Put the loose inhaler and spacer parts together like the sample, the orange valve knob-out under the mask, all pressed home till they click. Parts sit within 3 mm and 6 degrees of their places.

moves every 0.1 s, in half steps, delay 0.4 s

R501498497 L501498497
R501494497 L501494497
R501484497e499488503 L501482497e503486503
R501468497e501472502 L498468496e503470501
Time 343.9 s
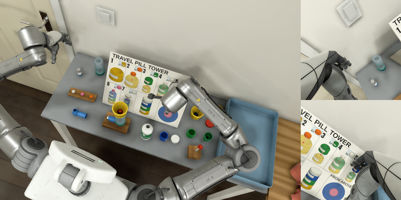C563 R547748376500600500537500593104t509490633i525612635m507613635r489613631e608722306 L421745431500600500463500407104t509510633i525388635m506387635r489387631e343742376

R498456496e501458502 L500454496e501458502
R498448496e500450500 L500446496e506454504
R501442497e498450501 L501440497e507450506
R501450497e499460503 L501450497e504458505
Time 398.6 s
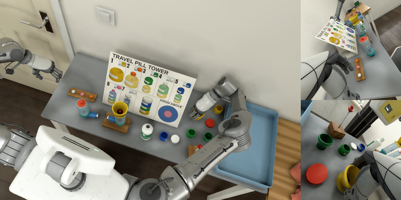C563 R593799384492599511421500438040t514524633i526581635m507579635r489544568e599712323 L405768409500600500400500499062t512489634i526411635m507410635r489457571e327686348

R500492496502500499500t502530492r500501497
R500472489506502499500t502530492
R495450478510502498500t502530492r500501498
R485438456511502500500t502530492
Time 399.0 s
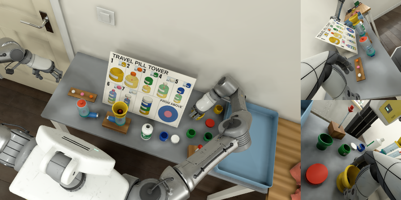C563 R593799384492599511421500438040t514524633i526580635m506579635r489544564e599712323 L405768408500600500400500499062t512489634i526411635m507410635r489457571e327686348

R475432439509502500500t502530492r500501499
R464430435507502501500t502530492e528432430
R455430439t501530492
R446432448t501530492
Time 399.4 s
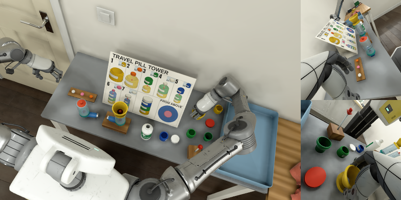C563 R593796383492599514421503439040t514524633i526580635m507579635r489545561e603706318 L405768409500600500400500499062t512489634i526411635m507410635r489457571e328686348

R439434457t501530492
R426430461497498503500t501530492
R410424466t501530492
R399424475497498503500t501530492
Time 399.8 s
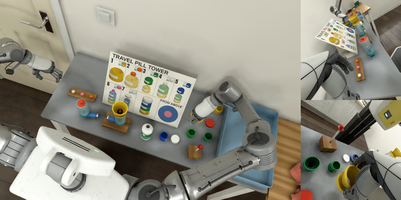C563 R587782371494598521420508440040t514524633i526580635m507579635r489546560e609691302 L405768408500600500400500499062t512489634i526411635m507410635r489457571e328687348

R392428485495498504500t501530492e481460517
R386434494t501530492
R383440502t501530492
R381446509497500503500t501530492
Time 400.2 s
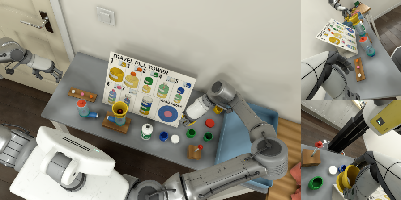C563 R570765362493598521420507440040t514524633i526580635m507579635r489546560e610681294 L405768408500600500400500499062t512489634i526411635m507410635r489457571e328687348

R379450515495500504500t501530492
R377458520t501530492e449474578
R377464524497498503500t501530492e440474582
R376472527497498503500t501530492m500482493
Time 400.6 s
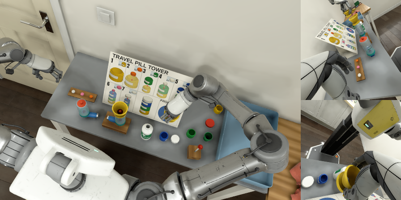C563 R546751361492598519421505439040t514524633i526580635m507579635r489546560e605673299 L405768408500600500400500499062t512489634i526411635m507410635r489457571e328687348

R381478527t501530492
R391484527499500503500t501530492
R400492525499500503500t501530492
R400500525497500503500t501530492
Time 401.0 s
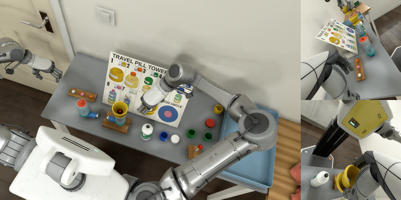C563 R520742365491598516421503439040t514524633i526580635m507579635r489546560e595667314 L405768409500600500400500499062t512489634i526411635m507410635r489457571e328687348

R395504525t501530492e423508568
R390514528499498503500t501530492e415512569
R387524527500498504500t501530492e411520566
R391534520t501530492e415528560
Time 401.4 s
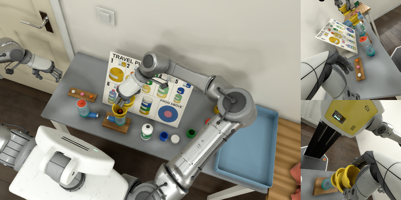C563 R497739371490599514421501438040t514524633i526580635m507579635r489546560e581665329 L405768409500600500400500499062t512489634i526411635m507410635r489457571e328687348

R401542514499500503500t501530492e419536554
R414546508t501530492e429542547
R426550502499500503500t501530492e437544539
R440548498t501530492e449544532
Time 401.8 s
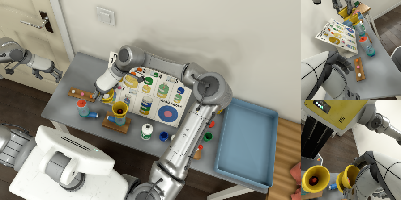C563 R474742377489599512422499437040t514524633i526580635m507579635r489546560e564666343 L405768409500600500400500499062t512489634i526411635m507410635r489457571e328687348

R450544496t501530492e456536524
R461536496501500502500t501530492
R472528495t501530492
R485514496t501530492
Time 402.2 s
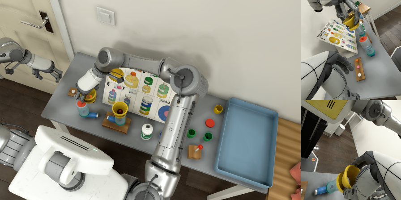C563 R455752380488599510422497437040t514524633i526580635m507579635r489546560e549673353 L405768409500600500400500499062t512489634i526411635m507410635r489457571e328687348

Rt501530492
Rt501530492
Rt501530492m499481493
Rt501530492
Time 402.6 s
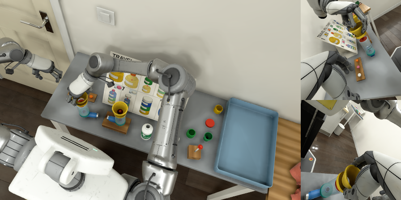C563 R446760379488599510422497437040t514524633i526580635m507579635r489546560e541679357 L405768409500600500400500499062t512489634i526411635m507410635r489457571e328687348

R501500497t501530492
R501508497501500502500t501530492
R504522498502500504500t501530492
R504530498t501530492
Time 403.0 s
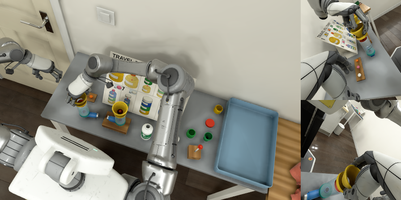C563 R446761379487599510422497437040t514524633i526580635m507579635r489546560e541680357 L405768408500600500400500499062t512489634i526411635m507410635r489457571e328687348

R504528498t501530492
R501522497t501530492
R501520497t501530492
R501524497t500529492
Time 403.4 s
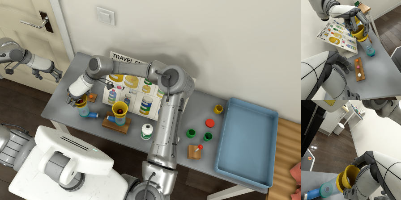C563 R446764379486598511422496437040t514524633i526580635m507579635r489546560e541682357 L405768408500600500400500499062t512489634i526411635m507410635r489457571e328687348

R503532497t502531491m499484495
R501536497t502531491i498485497
Rt502531491
Rt502530492
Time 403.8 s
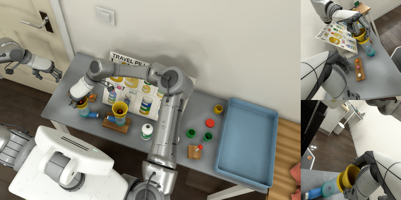C563 R446768380485598511422495437038t514524633i526579634m507578635r489546560e541685358 L405767408500600500400500499062t512489634i526411635m507410635r489457571e328687348

Rt502530492
R501534497t502529492i498485498m500485495
R501526497t501514497i499493499m500493498
R501514497t500499500i500500501m500499500
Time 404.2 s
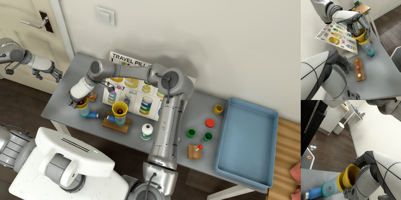C563 R446768380485598511422495437038t515525632i526579634m507578635r489546560e541686358 L405767408500600500400500499062t512489634i526411635m507410635r489457571e327687348

R501504497i500501500m500501500
R501496497
R501492497t500500501i500502500m500501500
Rt500499500i500502500m500501500
R503492497t499496500i500506501m500506500r500500501
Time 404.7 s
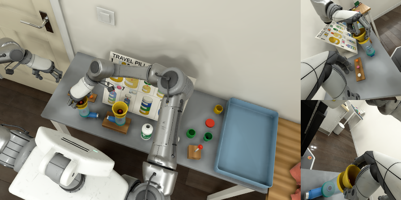C563 R446768380485598510422495437040t514523632i526579634m507579635r489546560e541686358 L405768408500600500400500499062t512489634i526411635m507410635r489457571e327687348

R503494497t498490501i500511501m500512500r500498505
Rt498486501i500513501m500516500r500497507 L501498497
R501498497t498487501i500512501m500512500r500498507
R501484497t498489500i500510500m500509500r500499506
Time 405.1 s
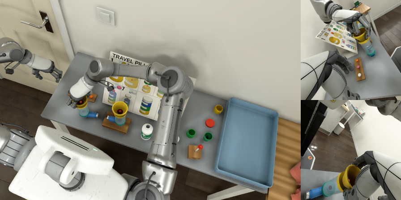C563 R446767380486598511422496437045t514521633i526583634m507581635r489546560e541685358 L405767409500600500400500499062t512489634i526411635m507410635r489457571e328687348

R501462497t498490500i500510500m500508500r500500504
R499444494i500506500
R495432489i500502500
R494424487i500499500
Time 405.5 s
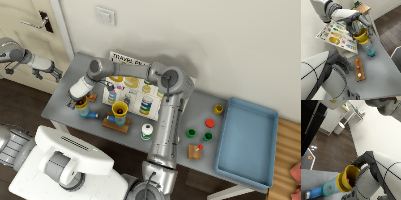C563 R446767380486598511422496437076t511506634i526599636m507598635r489543568e541685358 L405767409500600500400500499062t512489634i526411635m507410635r489457571e328687348

R499422492
R504430498
R507444506
R508464507
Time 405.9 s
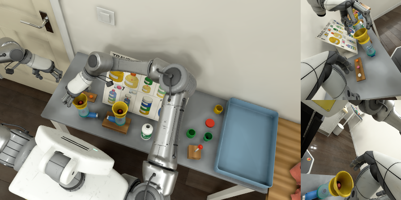C563 R445754379486598511422496437091t510498634i526605636m507604635r489543571e542678356 L405767409500600500400500499062t512489634i526411635m507410635r489457571e328687348

hold
hold
hold
hold
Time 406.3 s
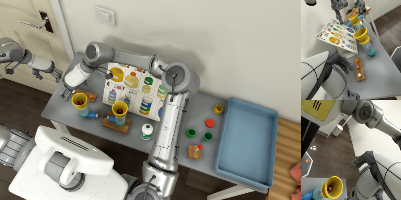C563 R446741379486598511422496437091t510498634i526605636m507604635r489543571e543669353 L405767409500600500400500499062t512489634i526411635m507410635r489457571e328687348

hold
hold
R503500497
hold
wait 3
